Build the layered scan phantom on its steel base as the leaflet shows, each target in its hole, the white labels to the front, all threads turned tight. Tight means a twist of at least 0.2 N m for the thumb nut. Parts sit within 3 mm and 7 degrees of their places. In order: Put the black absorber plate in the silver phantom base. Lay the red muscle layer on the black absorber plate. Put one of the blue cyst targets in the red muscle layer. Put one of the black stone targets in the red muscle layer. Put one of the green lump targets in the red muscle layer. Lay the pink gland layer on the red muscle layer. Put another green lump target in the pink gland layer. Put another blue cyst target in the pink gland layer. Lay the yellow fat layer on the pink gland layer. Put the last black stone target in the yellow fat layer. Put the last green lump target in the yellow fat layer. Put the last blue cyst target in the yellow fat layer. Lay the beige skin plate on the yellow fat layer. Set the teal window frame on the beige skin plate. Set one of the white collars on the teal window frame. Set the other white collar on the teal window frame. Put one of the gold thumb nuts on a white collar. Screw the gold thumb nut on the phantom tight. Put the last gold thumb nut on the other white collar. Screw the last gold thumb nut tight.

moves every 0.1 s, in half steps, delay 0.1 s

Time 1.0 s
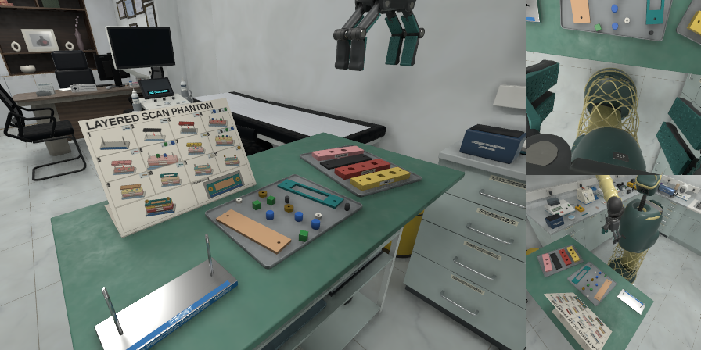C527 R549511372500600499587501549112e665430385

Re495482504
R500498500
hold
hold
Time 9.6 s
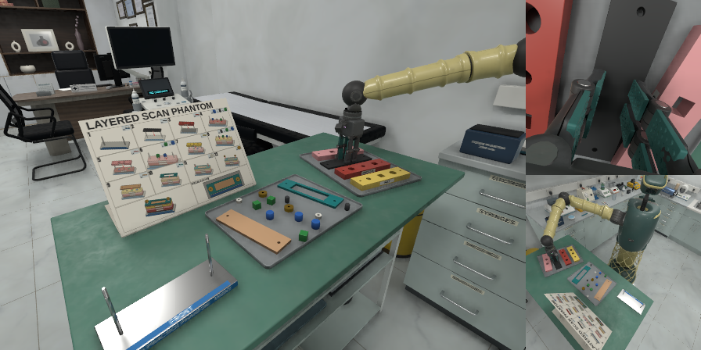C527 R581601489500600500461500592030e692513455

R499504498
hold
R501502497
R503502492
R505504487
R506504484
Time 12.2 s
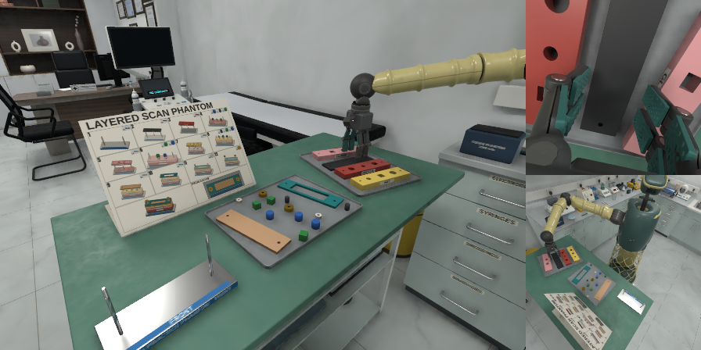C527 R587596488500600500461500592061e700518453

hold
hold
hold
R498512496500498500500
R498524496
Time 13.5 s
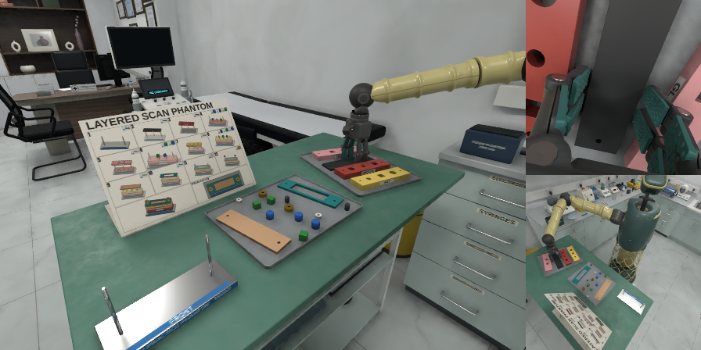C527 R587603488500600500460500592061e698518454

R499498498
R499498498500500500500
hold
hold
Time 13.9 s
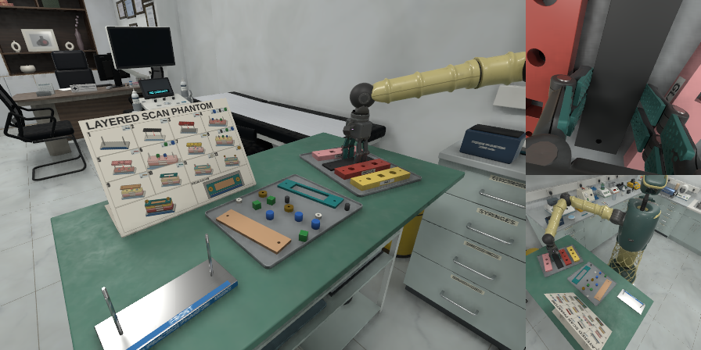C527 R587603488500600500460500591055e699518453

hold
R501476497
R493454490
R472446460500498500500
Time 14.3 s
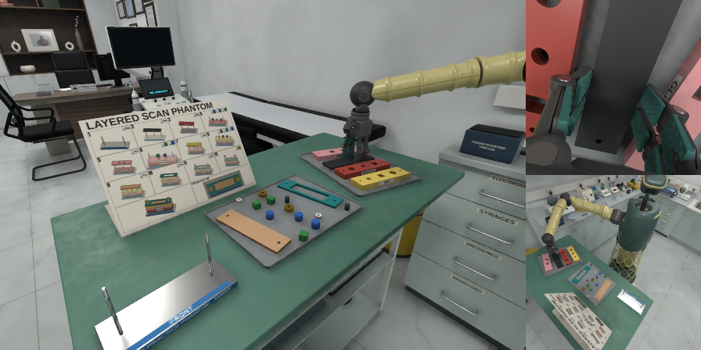C527 R587600488500600500460500592055e699518453

R447452427500496500500e470466506
R430462406502494499500e452454509
R422472394500494500500e437446509
R418476389498494501500e430442508
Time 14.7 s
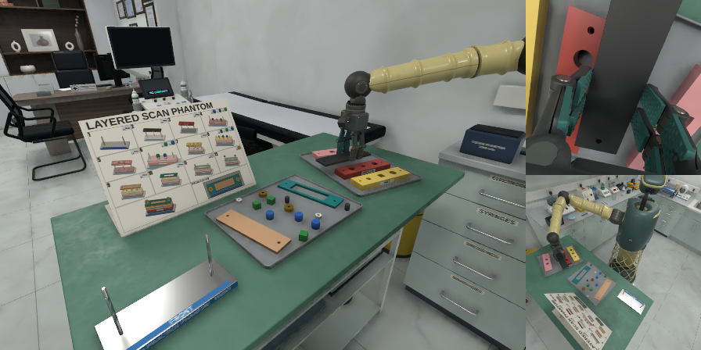C527 R576592473500600501457499590055e693511454

R419476386498494501500e424446506
R420478388498494501500e421446503
R421478390498492501500e418448500
R423480396498492501500e412450496
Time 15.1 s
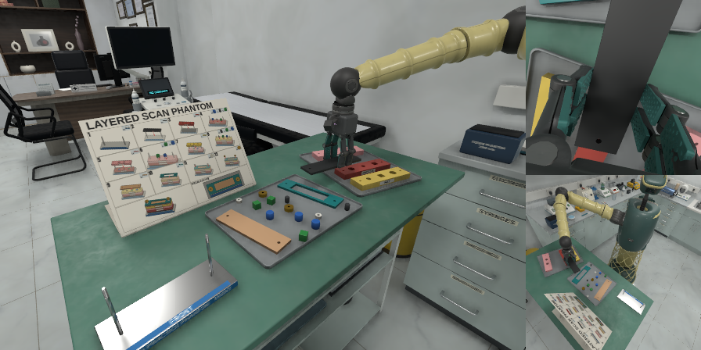C527 R559587449501600501453500588055e676497455

R425482399499494503500e407452491
R426482397497494503500e403452487
R422478392498494501500e399450482
R421476390498494501500e393456478
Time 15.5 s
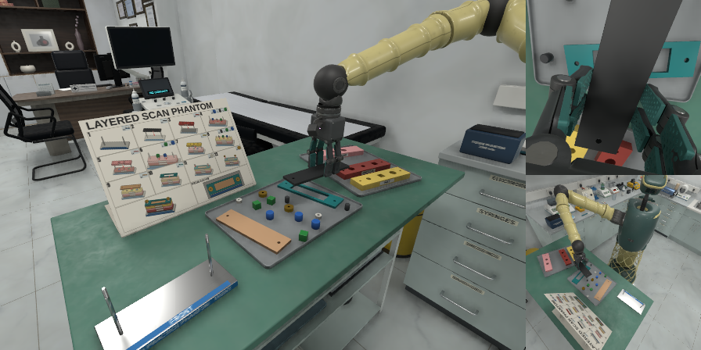C527 R543583427500600501449500586055e655486454

R422478392498494501500e392460472
R422478394499494503500e392462465
R422478394499494503500e395466462
R422478392498494501500e395470457
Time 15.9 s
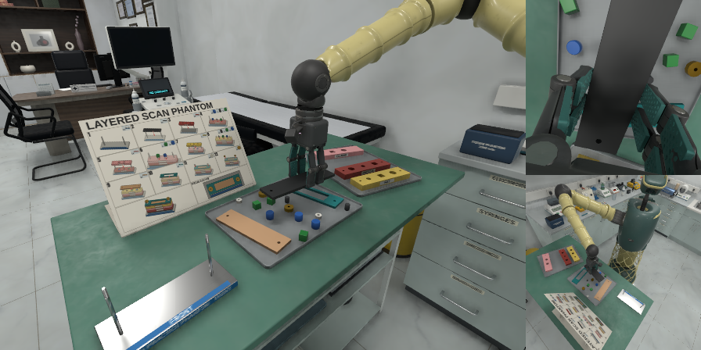C527 R526578404501600501445499583055e631476447

R421478390498494501500e395474451
R420478393499494503500e398478448
R420478393499492503500e399482445
R422484392498494501500e399486441
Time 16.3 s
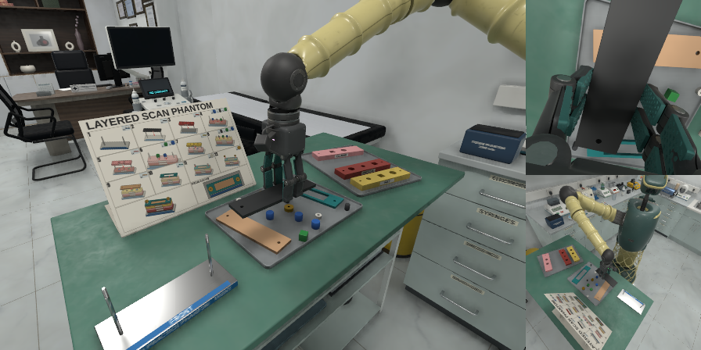C527 R510574381501600501441499581055e607470437

R422488392498494501500e401490435
R422494392499494503500e402498433
R422498392499494503500e403504430
R422500394498494501500e409508428
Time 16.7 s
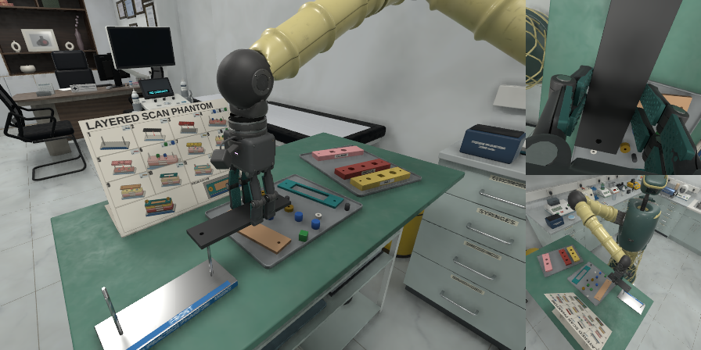C527 R493572358501600501437500578055e585468423

R425500399498494501500e415510427
R434502411499494503500e429512435
R445500426e444512445
R460500445499496503500
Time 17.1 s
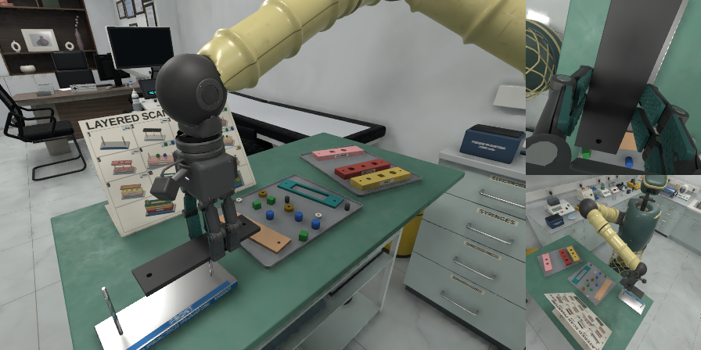C527 R478572338501600501434500575055e567470407

R469498463
R483498479
hold
hold
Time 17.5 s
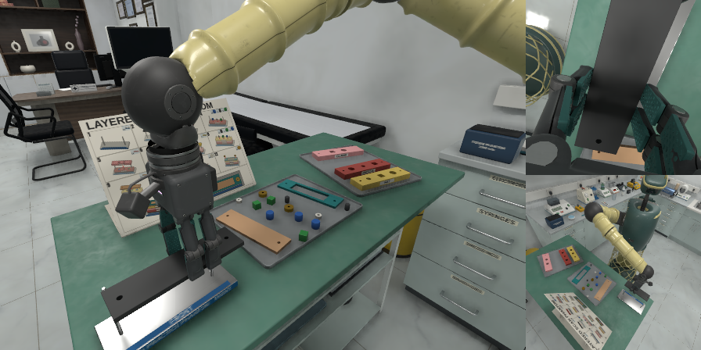C527 R473572331501600501433500574055e560471399

hold
hold
hold
R500500500
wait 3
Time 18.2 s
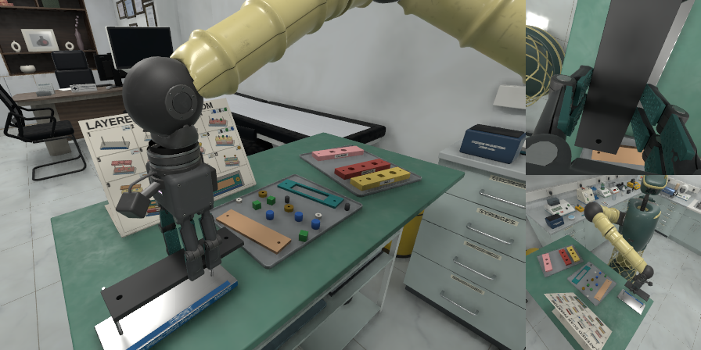C527 R473572331500600501433500574055e560471400

R485500511
R468500522498498501500
R457500531e488524507
R457502531e486524504
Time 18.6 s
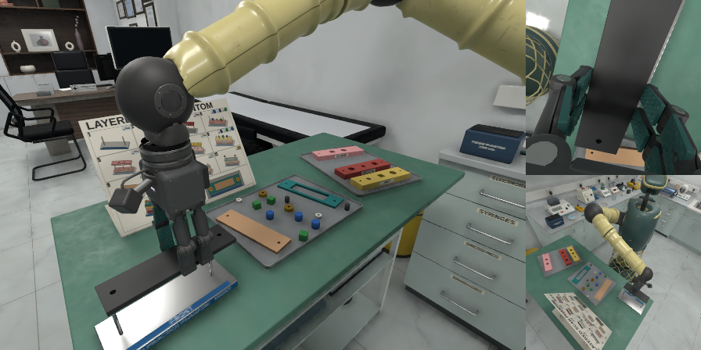C527 R468572334500600500432500574055e559473400

R470506521e489518500
R486510508
R496512502
R500510500
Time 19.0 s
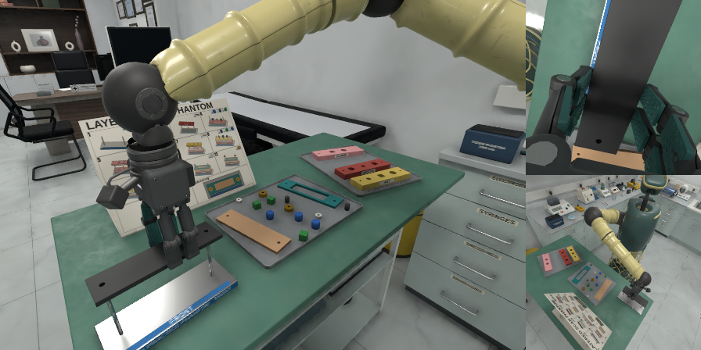C527 R463574338500600500432500574055e557477400

R500506500
hold
hold
R502512499
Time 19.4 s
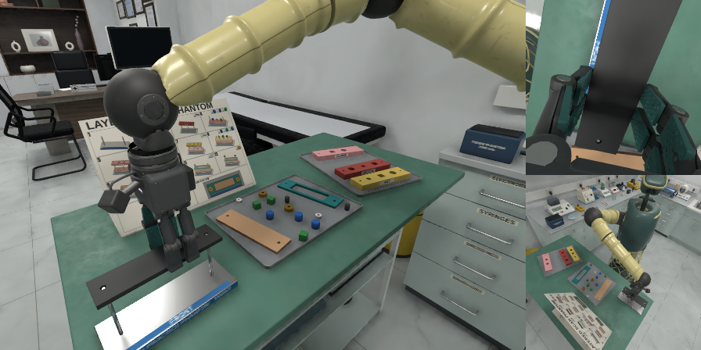C527 R463576338500600500432500574055e557477400

R502528499
R500542500
R499546498e486524502
R501548497e486528504
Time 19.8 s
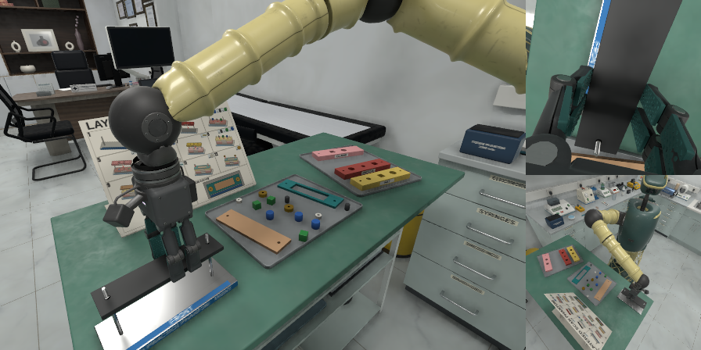C527 R463582338500600500432500574055e555479400

R502548499e487526501
R500548500e487524499
R500548500e487524499
R500542500e488520498
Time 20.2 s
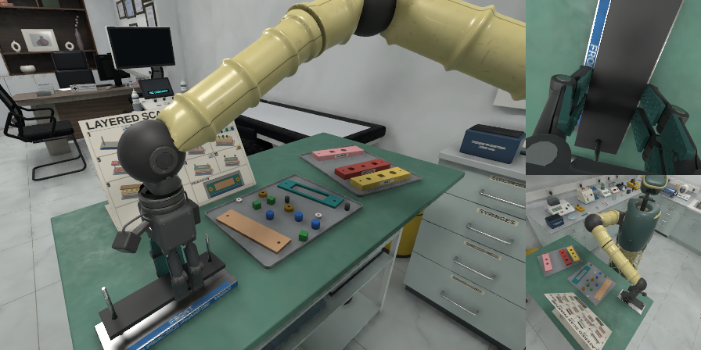C527 R463593338500600500432500574055e552485400

R502532499e491518499
R502520499
R502512499
R500506500
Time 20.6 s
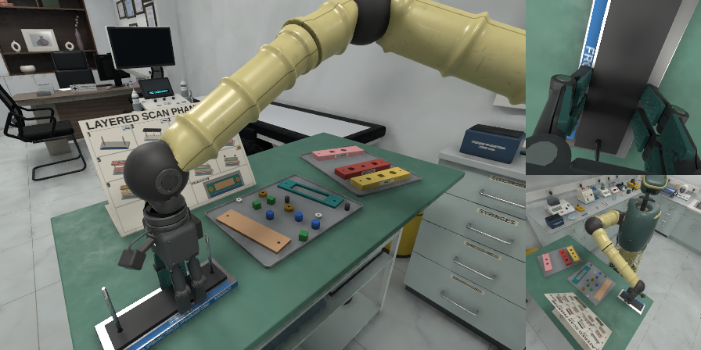C527 R463599338500600500432500574055e550489400

R500504500500498500500
hold
hold
R500500500500500500500
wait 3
R500500500500500500512
hold
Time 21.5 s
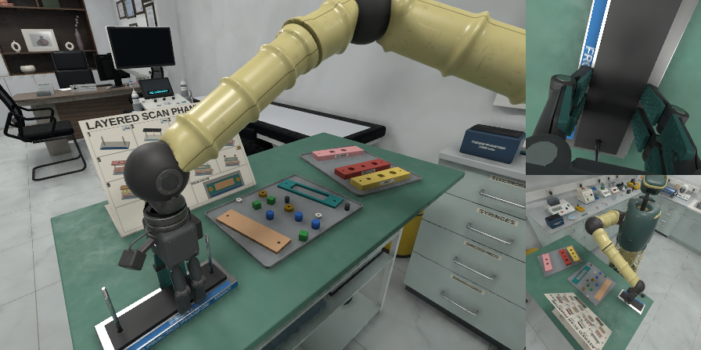C527 R463599338500600500432500573055e550489400

hold
hold
R500498500
R500480500
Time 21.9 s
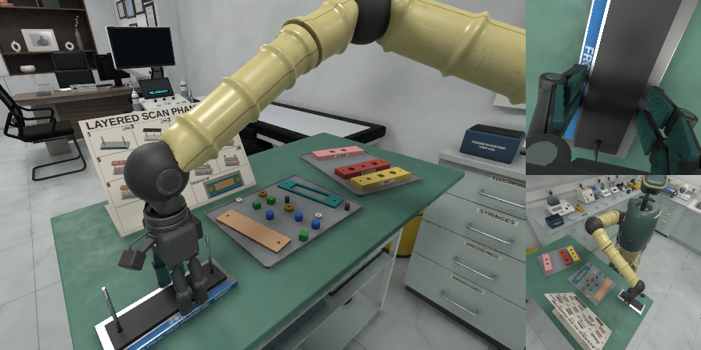C527 R463600338500600500432500573068e550489400

R500456500
R501420497e519464503
R502394499e528454505
R515390515e541446515
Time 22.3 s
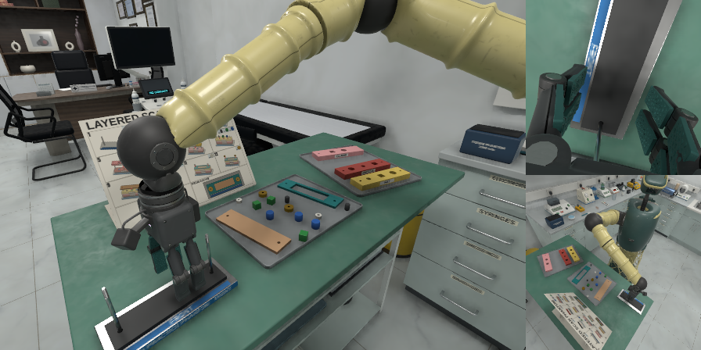C527 R463587338499600500432500573068e553484400

R535406535499502498500e554448529
R559440562499506498500e570458553
R582478585500506500503e582472572
R591502596500508500500e590482579
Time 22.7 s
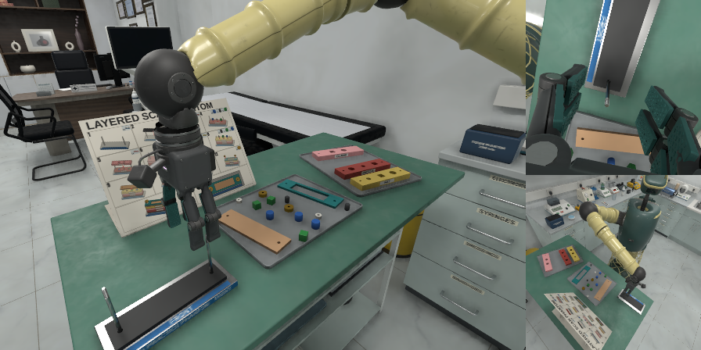C527 R472570348499600500434500575068e564473407

R592508600499508498500e592490578
R593512595501506497500e595496575
R593518595501506497500e595500571
R593520595501508497500e598504567
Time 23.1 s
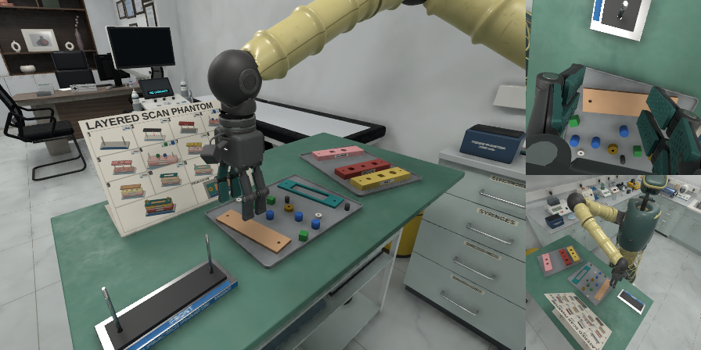C527 R492572368499600500437499578071e585470424

R593520597501508497500e603508563
R593522597499508498500e606514560
R591520598499508498500e608518556
R591520596501508497500e611522553
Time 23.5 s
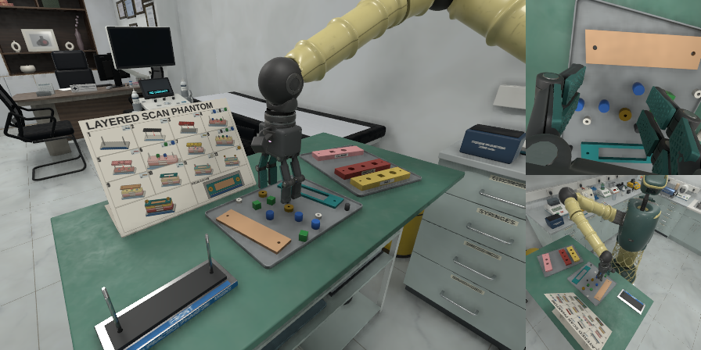C527 R512577389499600499442500582071e607472438

R591522596502508499500e613526546
R593522595502508499500e615530540
R593520595501506497500e620534538
R593520597501506497500e620540532
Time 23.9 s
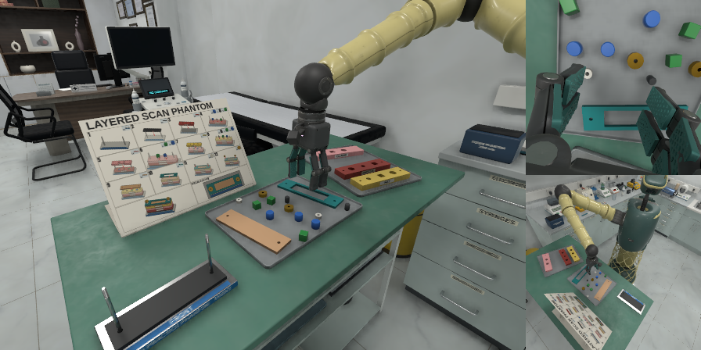C527 R532581409499600500447500585071e632477448

R593522597501508497500e622544527
R593522597502508499500e621554520
R593520595502508499500e623558513
R594520595501508497500e621562508
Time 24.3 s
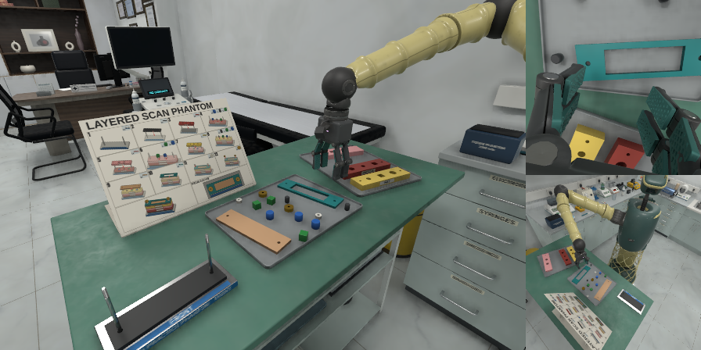C527 R552585430499600500451500587071e659488454

R593520595501508497500e618568502
R593520597501508497500e611576496
R593522595503508497500e609582491
R586520590504506498500
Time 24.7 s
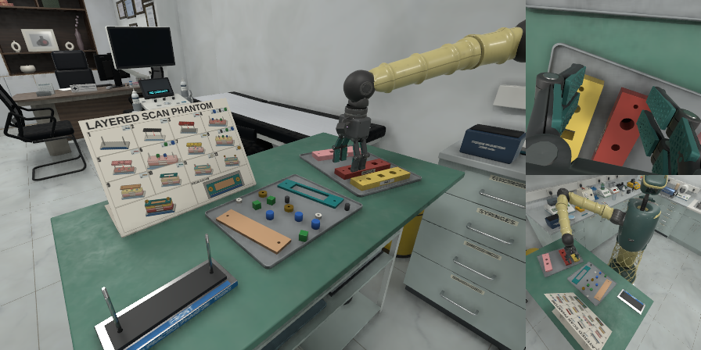C527 R571589450499600499456501590071e686503455

R577518578501506497500
R564514564501506497500
R550512551
R530506531
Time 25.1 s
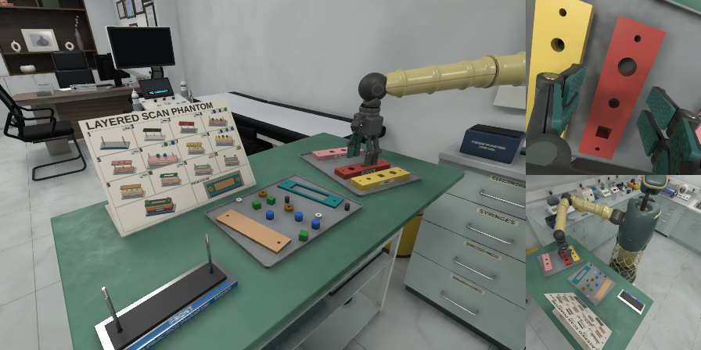C527 R587593465499600499460500591071e704520452

R512502512501502497500
R501500502
hold
R498498496502500499500
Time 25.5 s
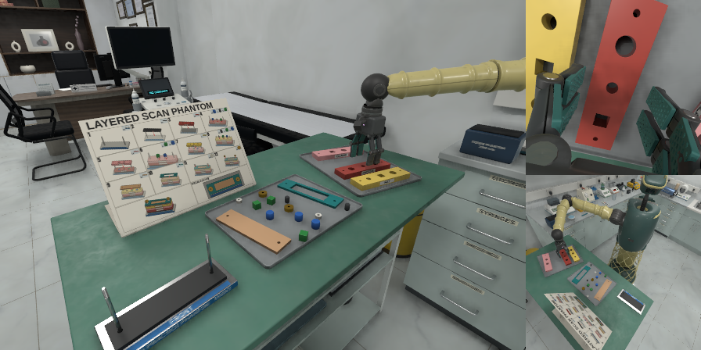C527 R589594468500600499460501592071e707525451

hold
R500506500
R499520498
R498532496
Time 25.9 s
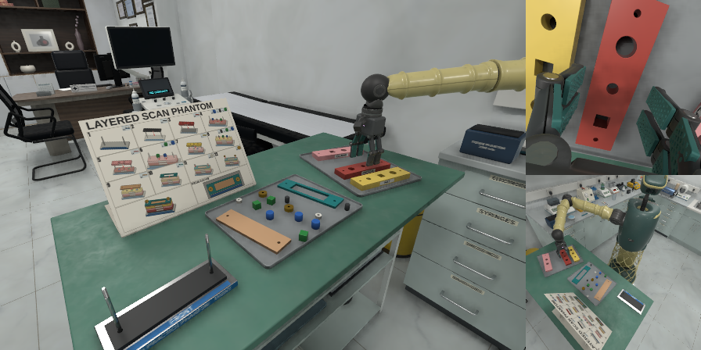C527 R589595468500600500461500592071e707524451

R500532496
R501526497
hold
hold
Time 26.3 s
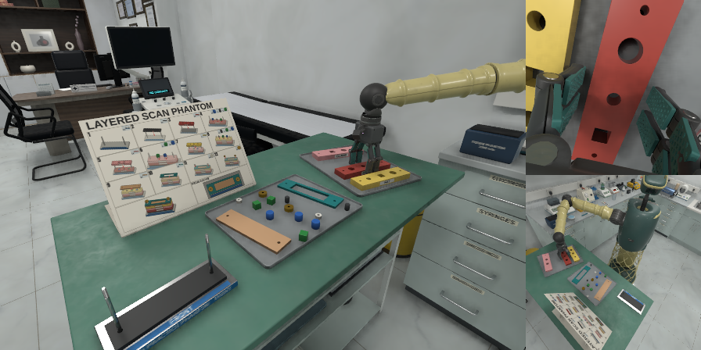C527 R589601468500600500461500592071e706524451

R497498499500500500473
R499500498
hold
hold
